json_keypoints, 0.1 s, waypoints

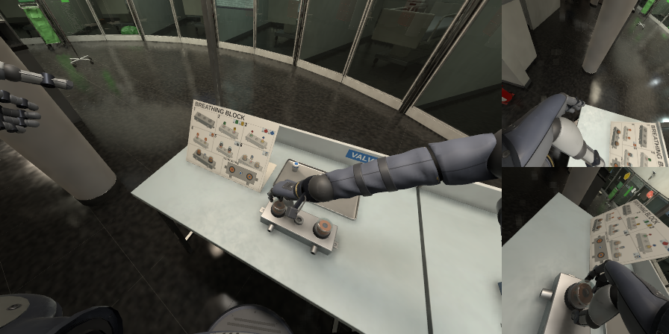R 485 -49 88, 0 0 -100, 62 78 0, 38, tips 15 10 124, 14 83 125, 7 44 74, -10 40 66, -21 39 59. L 393 408 509, 71 -27 -65, 6 -90 43, 96, tips 15 12 123, 21 -106 124, 4 -106 125, -13 -107 122, -28 -104 102. Base. Camera 129 8 661, 68 9 -73, 12 -99 0
{"right": {"points": [484.6, -49.2, 207.7, 466.5, -72.1, 87.7, 502.9, -26.6, 87.7], "thumb": [14.9, 10.2, 124.5], "index": [14.5, 82.9, 125.3], "middle": [6.6, 43.9, 73.6], "ring": [-9.9, 40.1, 65.8], "little": [-21.1, 38.7, 59.4]}, "left": {"points": [308.1, 439.6, 587.7, 396.3, 355.4, 533.9, 389.8, 460.1, 484.3], "thumb": [15.0, 12.0, 123.1], "index": [21.1, -105.6, 124.2], "middle": [4.0, -106.2, 125.3], "ring": [-12.6, -106.9, 121.5], "little": [-28.2, -104.4, 102.2]}, "base": [0.0, 0.0, 0.000]}

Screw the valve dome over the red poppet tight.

{"right": {"points": [488.6, -47.7, 209.7, 477.0, -73.6, 89.5, 499.8, -20.1, 89.9], "thumb": [13.7, 9.3, 124.5], "index": [14.4, 82.4, 125.3], "middle": [6.6, 43.9, 73.2], "ring": [-9.9, 40.2, 65.2], "little": [-20.8, 38.7, 59.4]}, "left": {"points": [309.0, 440.6, 587.4, 397.2, 356.4, 533.7, 390.7, 461.0, 484.1]}, "base": [-0.5, 0.0, 0.001]}
